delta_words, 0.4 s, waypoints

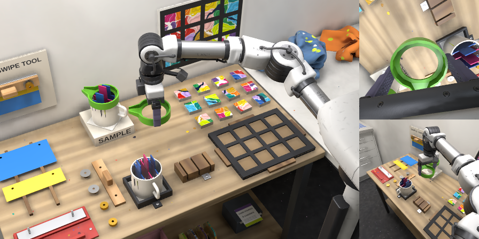R -70 1047 1153, 1 100 1, 21 1 -98, 97. Camera 2061, 0 68 73, 100 -1 0

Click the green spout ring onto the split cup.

R left 10 near 60 cw 31 close 10
